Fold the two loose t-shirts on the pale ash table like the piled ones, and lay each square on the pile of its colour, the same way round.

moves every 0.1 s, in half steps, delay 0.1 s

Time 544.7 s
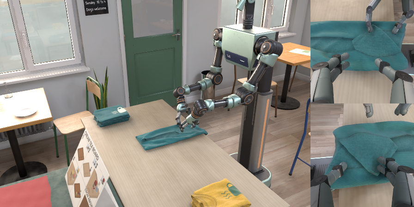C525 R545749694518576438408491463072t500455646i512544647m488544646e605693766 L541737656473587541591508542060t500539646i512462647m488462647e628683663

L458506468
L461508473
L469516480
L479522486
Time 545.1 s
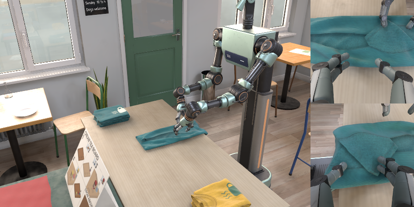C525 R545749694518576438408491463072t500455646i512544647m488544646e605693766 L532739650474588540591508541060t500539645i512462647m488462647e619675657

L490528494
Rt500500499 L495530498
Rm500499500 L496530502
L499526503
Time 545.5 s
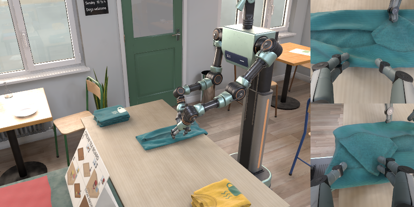C525 R545749694518576438408491463072t500455645i512544647m488544646e605693766 L529745648474588540591508541060t500539645i512462647m488462647e615671654

L497516508500498500500
L499504514
Rt500500501 L496498518501498502500
L496498518503496501500
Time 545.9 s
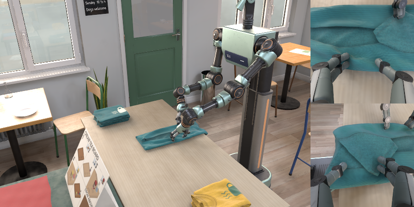C525 R545749693518576438408491463072t500455645i512544647m488544646e605693766 L528749650474588540590508542060t500539645i512462647m488462647e614670655

L493496517
L495496516501498502500
L495498516501498502500
L496498518503496501500
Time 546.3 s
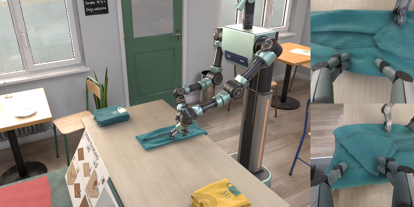C525 R545749694518576438408491463072t500455646i512544647m488544646e605693766 L527749653472587541589508544060t500539645i512462647m488462647e613670656

Rm500499501 L495496516503496501500
L496498518
L496498518501498502500
L496498518501496502500
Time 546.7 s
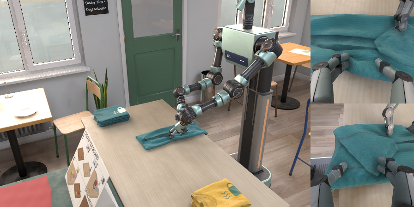C525 R545749694518576438408491463072t500455646i512544647m488544647e605693766 L525749657471586541588508546060t500539645i512462647m488462647e613670658

L497498515501496502500
L497496515503498501500
L500482513
Rm500499500 L504464512501500502500t500502500i500498500m500499499
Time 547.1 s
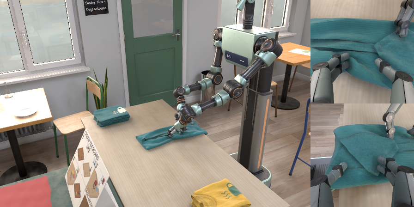C525 R545749694518576438408491463072t500455646i512544647m488544647e605693766 L524748660469586542587508548060t500539645i512462647m488462647e614672660

L514452509502500504500m500499500
L524448508506500503500t500503500i500497500m500497500
L535448502509502504500
L541452496509502504500t500503500i500497500m500496500
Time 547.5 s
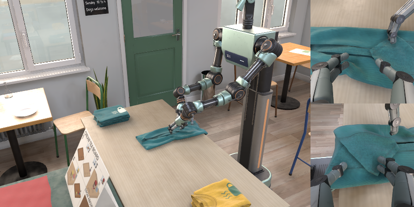C525 R545749694518576438408491463072t500455646i512544647m488544647e605693766 L526740662468584543587509548063t500541645i512460647m488461647e619677663

Rm500499499 L540460495506502503500
L537468496506502503500m500498500
L521482498
L509492500
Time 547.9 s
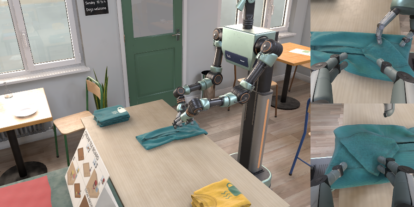C525 R545749694518576438408491463072t500455646i512544647m488544646e605693766 L535731661466581548587509548069t500543645i512458647m488457647e628683664

hold
hold
L497504499499500498500t500499500i500501500m500501500
Rm500498501 L492510497497500499500t500492500i500506500m500506500
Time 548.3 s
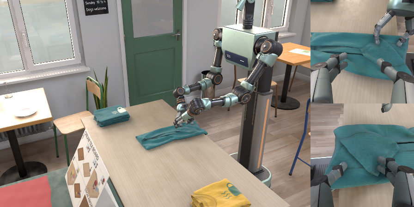C525 R545749694518576438408491463072t500455646i512544647m488544646e605693766 L535731661466581548588508548069t500544645i512458647m488457647e628683664

L488516495496502497500t500497500i500503500m500503500
Rt500499499 L486520496496504497500t500493500i500505500m500505500
L484522495495504498500t500485497i500512498m500512498
L484524495495502498500t500501500i500501500m500501500
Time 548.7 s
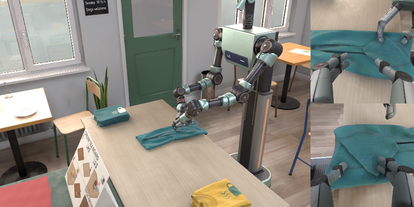C525 R545749694518576438408491463072t500454645i512544647m488544647e605693766 L532736660468583547589508545054t500535645i512464646m488464646e624680662

Rm500499500 L484522495495502498500t500504500
L484522495495504498500
L484522495495504498500
Rt500501501 L486520494495502498500
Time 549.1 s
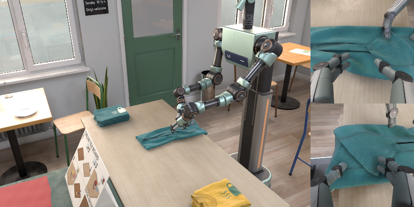C525 R545749694518576438408491463072t500454645i512544647m488544647e605693766 L528741658471585545590508543059t500538645i512463647m488462647e618675660

L488516495495502498500i500499500
L491514496
L495522498497500499500
L502528499
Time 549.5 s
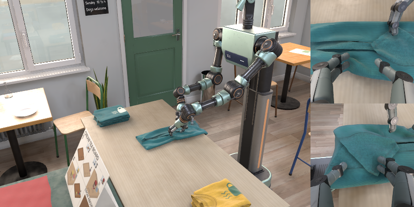C525 R545749694518576438408491463072t500455646i512544647m488544647e605693766 L525745657472586543590508542059t500539645i512462647m488462647e614671658

L503524501
Rm500499500 L503514501
L501506502
L503502501
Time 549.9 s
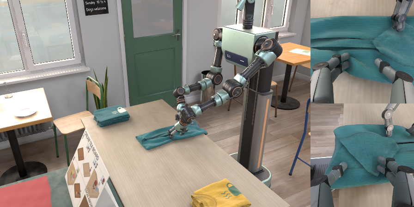C525 R545749694518576438408491463072t500455646i512544647m488544647e605693766 L525749657472586542590508542059t500539645i512462647m488462647e612668657

L505500497500498500500
L508498494500494500500
L509498491500490500500
L509498491500490500500t500501501
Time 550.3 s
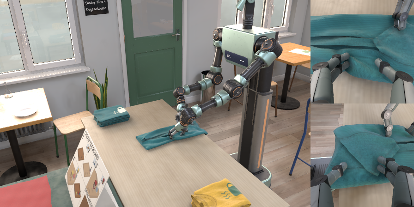C525 R545749694518576438408491463072t500455646i512544647m488544647e605693766 L526749656471586541589508546059t500539645i512462647m488462647e614671657

L507500492500492500500
L506498490500492500500
L506498490500492500500
L509498491500490500500
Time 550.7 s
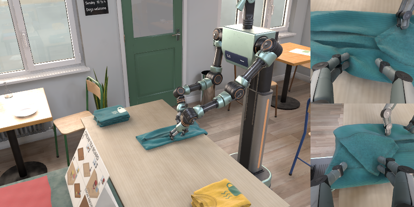C525 R545749694518576438408491463072t500455646i512544647m488544646e605693766 L527749654468586540586508551061t500540646i512462647m488462647e616673658

L507498492500490500500
L507496492500492500500
L505480493
L506462499t500501499i500498500m500499500
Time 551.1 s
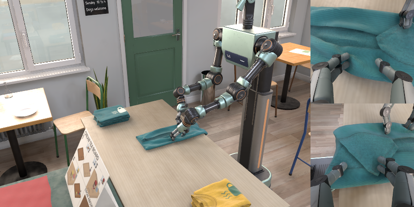C525 R545749694518576438408491463072t500455646i512544647m488544646e605693766 L528748652466586538583508555061t500540646i512462647m488462647e619676658

L513446502504502503500
L523442501506506503500t500503500i500496500m500497500
L538444498507510505500i500497500m500497500
Rm500499501 L546450501510512506500t500503500i500497500m500496500
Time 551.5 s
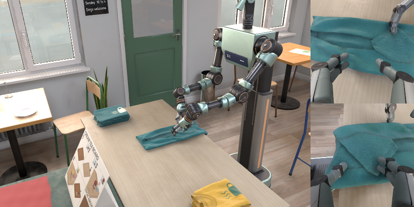C525 R545749694518576438408491463072t500455646i512544647m488544646e605693766 L532737652466584542585508553065t500542646i512459647m488460647e625680659

L547458500510510506500i500498500
L543466500507508505500
Rt500500499m500499500 L526480502504506503500
L510492502
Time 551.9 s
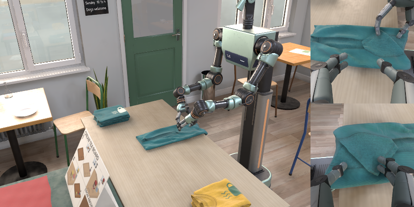C525 R545749694518576438408491463072t500455646i512544647m488544647e605693766 L540730652465581548587509548069t500544645i512458647m488458647e632685659

Rt500499499
Rt500499500 L500500500502500499500
hold
hold
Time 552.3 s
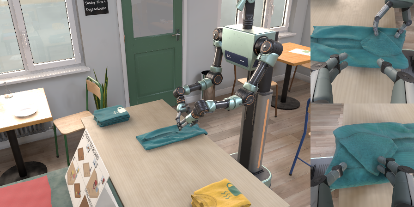C525 R545749694518576438408491463072t500454645i512544647m488544647e605693766 L540730652466581549588508548069t500544645i512458647m488457647e632684658

R502488504495498503500 L510496506502504508500t500504500i500496500m500496500
R501478506488494507500t500498501i500502500m500501500 L517496511503510514500t500512500i500487500m500488500
R500476509484490508500m500502500 L525496516505514518500t500515500i500485500m500485500
R498476510482488509500t500497500i500504500m500504500 L527494517506514520500
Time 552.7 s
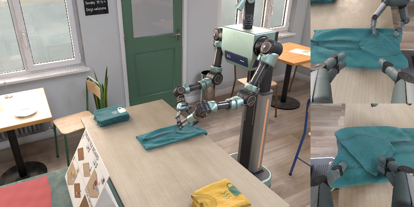C525 R545746694517573433410485460074t500453646i512545647m488544647e606693769 L543730654463577552589514543088t500553646i512448647m488448647e637686658

R498474510481488510500t500489500i500512500m500512500 L530494518507514521500
R501472511479490511500t500488500i500512500m500513500 L533496519506514524500
R505470513477490512500t500491500 L535496522505514527500
R508470516478492514500 L537496523505512527500
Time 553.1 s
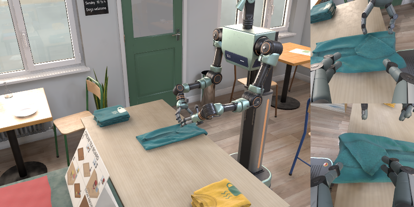C525 R545741696518564425415472456097t500442646i512556647m488556647e606694775 L549729658456568559590528535099t500559645i512442647m488442647e646690659

R512472519477492517500 L541496526504512529500
R519476519477494517500i500501500 L543496525504510529500
R525478521476494519500 L545498526502508530500
R530482523476496519500 L547500525503506532500
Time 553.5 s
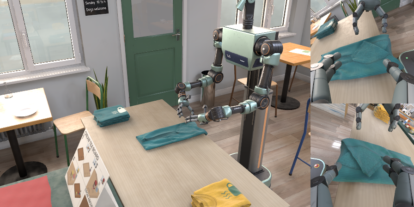C525 R548736700514553416421455458099t500441646i512557647m488558647e611695783 L557728663448556564584545529100t500559645i512442647m488442647e659693661

R535486524479498520500 L550504526502504533500
R538490525480500522500 L552504527499502532500
R543496525480502522500 L553506528498500530500
R544500524482504521500 L554508526497498529500
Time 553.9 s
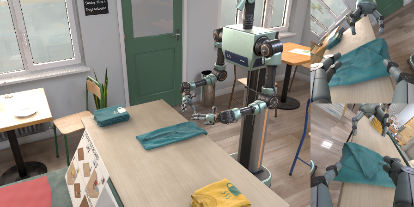C525 R556733705507542409430437466099t500441646i512558647m488558647e622694792 L567729668437543565572563528100t500559645i512442647m488442647e675694665

R544506524484506522500 L553512524496496527500
R543512522485508524500 L553516524494492528500
R540516520487508523500 L549518524492490527500
R538520516490510523500 L546522523491490525500
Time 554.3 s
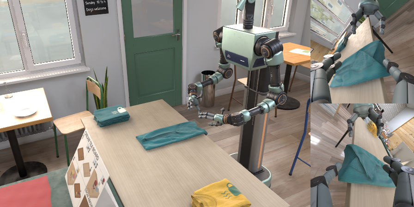C525 R564735709496533406440424476099t500441646i512558647m488558647e634691798 L578732673427532560557577528100t500559645i512442647m488442647e690692671

R532524513492510523500 L540526520491488521500
R528528510493510522500 L534530518489488517500
R522530507497512520500 L526534516488486515500
R516532505499512519500 L519536515488486515500
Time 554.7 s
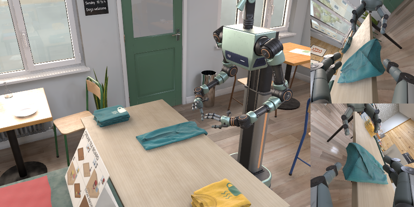C525 R570741711484527405451414484099t500441646i512558647m488558647e642688798 L585738676418526551543586526100t500559645i512442647m488442647e697689678

R513532502500512518500 L514540513486486512500
R510534502502512517500 L510540511487486509500
R506532499504512516500 L504538507488486507500
R505532497504512516500 L501538506487486505500
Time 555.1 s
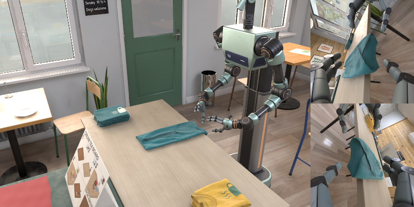C525 R571748712473525407460409487099t500441646i512558647m488558647e646688795 L587746678411524540534591522100t500559645i512442647m488442647e698689684

R503530496505510513500 L499536507486488503500
R501528497504510512500 L501534506488490502500
R501524497506508511500 L500532504489490501500
R504522498506508508500 L497526504491492500500
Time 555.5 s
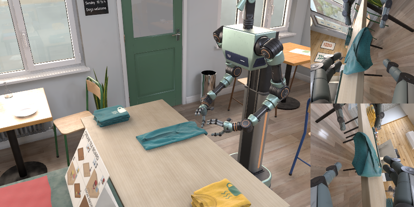C525 R572754711464525410468406487099t500441646i512558647m488558647e647688791 L587754679408525530531594516100t500559645i512442647m488442647e696689688

R502512499 L498514501
L498504501497498499500
R500500500 L500500500
hold
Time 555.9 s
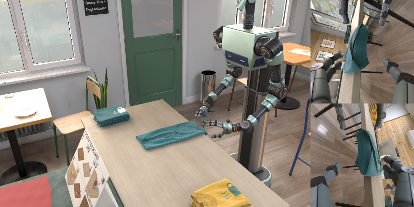C525 R572756711462526411469406485099t500441646i512558647m488558647e647688790 L586756679408526528531594515100t500559645i512442647m488442647e695689689

R497498499 L499500498
R488498495 L490500494
R475498491 L476498488
R463500486 L463498481
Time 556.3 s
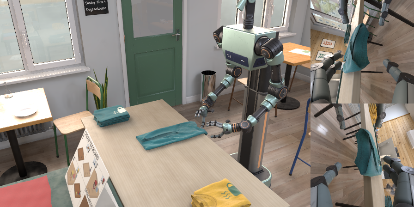C525 R570756710462526411469406486099t500441646i512558647m488558647e646688790 L585756679408526528531594514100t500559645i512442647m488442647e694689689

R457500482 L459500479
R454500481 L457500478
R457498482 L458498477
R462498484 L463498481
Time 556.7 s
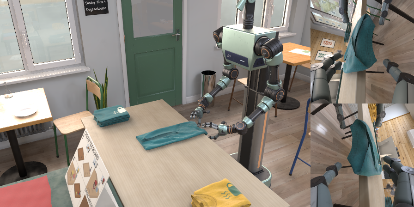C525 R560756706462526411469406486099t500441646i512558647m488558647e638692787 L575756674408526528531594515100t500559645i512442647m488442647e686692685

R468498487t500502500i500498500m500497500 L471498484t500497500i500502500m500503500
R483496493t500505500i500497500 L485496492t500494500i500503500
Rt500503500m500498500 L496494497t500495500i500503500
R503494501t500503500i500498500m500498500 L504494503t500496500i500503500m500503500
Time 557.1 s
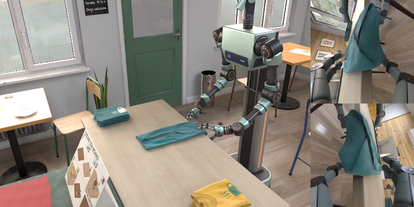C525 R555755704462526411469406485094t500445646i512555647m488556647e634692785 L571755671408526528531594515093t500555645i512445647m488445647e683693683

R504494503t500510501i500492501m500492501 L505494502t500490501i500509501m500509501
R504492503t500502500i500496500m500496500 L504494503t500499500i500505500m500505500
Rt500501500i500496500m500496500 L503494501t500499500i500505500m500504500
R503494501t500499499i500497499m500497499 L501494502t500501500i500503500m500503500
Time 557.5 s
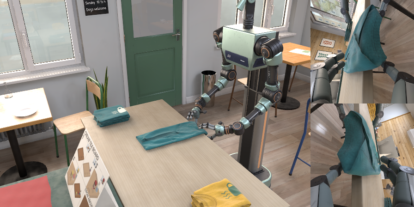C525 R556754705462526411469406485085t500449646i512550647m488551647e635692786 L571754672408526528531594515083t500551646i512451647m488451647e684693683

R503494501i500496499m500497499 L503494501t500499500i500505500m500504500
R503494501t500503500i500496500m500496500 L503494501t500497500i500504500m500504500
R504494503t500504500i500495500m500495500 L503494501t500496500i500505500m500504500
R504494503t500504500i500495500m500495500 L503494501t500496500i500504500m500504500
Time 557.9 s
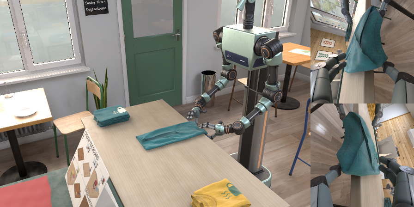C525 R556754705462526411469406485080t500450645i512547647m488547647e636692786 L572754672408526528531594515078t500549646i512455647m488454647e684693684

Rt500507500i500495500m500495500 Lt500497500i500505500m500504500
R503496501t500503500i500495500m500495500 L504496503t500497500i500504500m500504500
R504496503t500506500i500495500m500495500 L504496503t500493500i500505500m500505500
R505496502i500495500m500495500 L505496502t500492500i500504500m500505500
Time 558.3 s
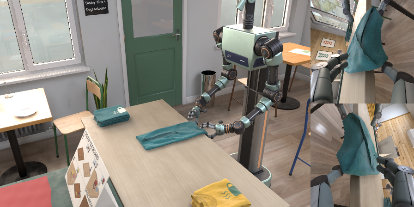C525 R557753705462526411469406485067t500456645i512540647m488541647e637692786 L572753672408526528531594515068t500544646i512460647m488459647e685692684

Rt500505500i500495500m500495500 L505498502t500496500i500505500m500505500
R505498502t500505500i500495500m500495500 L505498502t500495500i500505500m500505500
Rt500505500i500495500m500495500 L504498503t500495500i500505500m500505500
R504496503t500505500i500495500m500495500 L504498503i500505500m500505500
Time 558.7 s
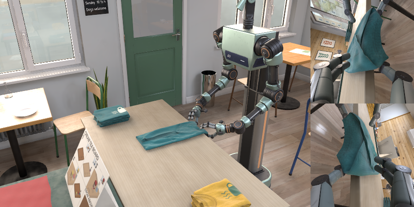C525 R558753705462526411469406485056t500462645i512535647m488535647e638692787 L573753672408526528531594515055t500537646i512466647m488465647e686692684

R504496503t500505500i500495500m500495500 L504496503t500495500i500505500m500505500
R505498502t500505500i500495500m500495500 L504496503t500495500i500505500m500506500
R505498502t500505500i500495500m500495500 L505498502t500495500i500506500m500506500
R505498502t500505500i500495500m500495500 L505498502t500494500m500505500
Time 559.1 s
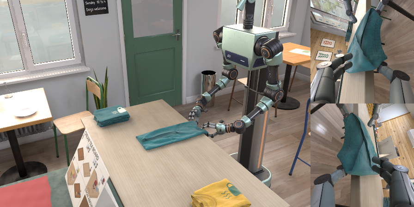C525 R558752705462526411469406485045t500468646i512529647m488530647e638691787 L574752673408526528531594515044t500532646i512471647m488471647e687692685

Rt500505500i500495500m500495500 L505498502t500495499i500504499m500504499
R504498503t500505500i500495500m500495500 L504498503t500487497i500509498m500510498
R504498503t500505500i500495500m500495500 L504500503t500494500i500505500m500506500
R504500503t500505500i500495500m500495500 L504500503i500504500
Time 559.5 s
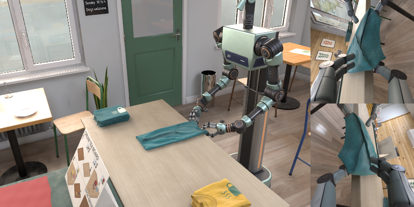C525 R559752706462526411469406485033t500474646i512524647m488524647e639691787 L574752673408526528531594515026t500521644i512479646m488479646e687692685

R504500503t500505500i500495500m500495500 L505500502t500498500i500502500m500502500
R505498502t500505500i500496500m500495500 L505498502t500489496i500509497m500509497
R505498502t500505500i500495500m500495500 L505498502t500495500i500504500m500505500
R505498502t500505500i500496500m500495500 L504498503
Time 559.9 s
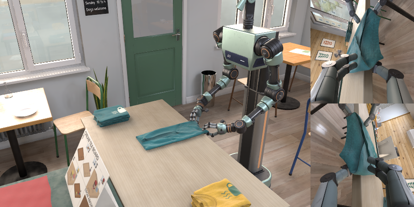C525 R560752706462526411469406485022t500479645i512518647m488518647e640691787 L575752673408526528531594515014t500515643i512484645m488484645e688691685

Rt500505500i500495500m500495500 L504498503t500500503i500501502m500502502
R504498503t500505500i500495500m500495500 Lt500497501i500503501m500504501
Rt500505500i500495500m500495500 Lt500496500i500504500m500505500
R501498502t500505500i500495500m500495500 Lt500494500i500505500m500506500
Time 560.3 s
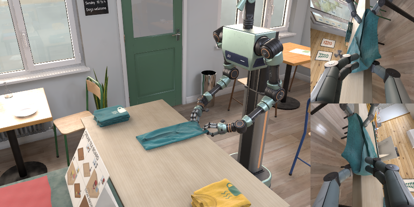C525 R560752707462526411469406485010t500485646i512513647m488513647e640691788 L576752674408526528531594515011t500514646i512486647m488487647e688691686

Rt500505500i500495500m500495500 Lt500495500i500505500m500506500
R500498500t500505500i500495500m500495500 Lt500495500i500505500m500506500
Rt500505500i500495500m500494500 Lt500495500i500505500m500506499
Rt500505500i500494500m500494500 Lt500494500i500505500m500507499
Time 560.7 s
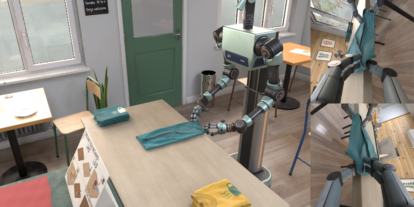C525 R560752707462526411469406485002t500490646i512509647m488509647e640691788 L575752674408526528531594515002t500510646i512491647m488491648e688691686

Rt500506499i500493499m500493499 Li500505500m500508499
Rt500502499i500492499m500492499 Lt500498499i500506500m500504499
Rt500510495i500492496m500491496 Li500507499
Rt500520490i500485492m500484492 Lt500495497m500507497
